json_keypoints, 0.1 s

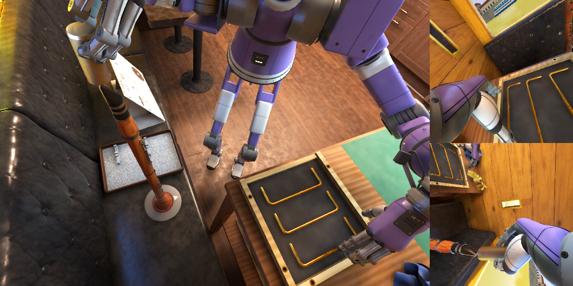R 494 -212 771, 56 -42 -71, 61 79 1, 24, tips 14 28 124, 23 66 125, 6 66 125, -11 43 55. L 501 340 447, -1 1 -100, -88 48 1, 96, tips 15 12 123, 21 -106 124, 4 -106 125, -13 -107 122. Base. Camera 679 -9 936, -51 -7 -86, -29 95 9
{"right": {"points": [427.5, -160.8, 856.3, 481.1, -229.0, 770.5, 507.7, -194.4, 770.7], "thumb": [13.8, 27.8, 123.8], "index": [23.2, 66.2, 125.3], "middle": [5.5, 66.5, 125.2], "ring": [-10.7, 43.2, 55.3]}, "left": {"points": [501.6, 338.7, 566.6, 449.9, 367.6, 447.2, 551.6, 311.8, 446.1], "thumb": [15.0, 12.0, 123.1], "index": [21.1, -105.7, 124.2], "middle": [4.0, -106.2, 125.3], "ring": [-12.5, -106.9, 121.5]}, "base": [0.0, 0.0, 0.000]}

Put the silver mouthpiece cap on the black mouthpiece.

{"right": {"points": [426.7, -160.1, 854.8, 484.7, -222.3, 768.9, 502.3, -199.4, 769.1], "thumb": [16.2, 54.7, 113.9], "index": [21.4, 52.0, 121.0], "middle": [5.3, 52.8, 119.8], "ring": [-10.8, 43.3, 55.2]}, "left": {"points": [501.5, 338.6, 566.6, 449.9, 367.5, 447.2, 551.6, 311.7, 446.1]}}
